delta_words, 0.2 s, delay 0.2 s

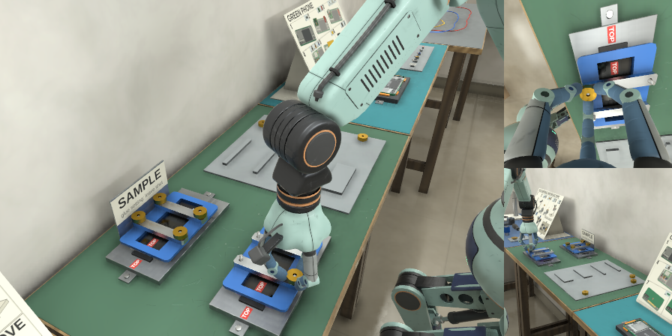R 56 501 443, 1 100 1, -36 0 93, 21, tips 0 -18 146, 16 9 146, -16 9 146. Base. Camera 554, -1 56 83, 100 2 0

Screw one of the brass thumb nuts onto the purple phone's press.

R up 1 cw 55 close 15t500512495i484491492m515491492 B500500500
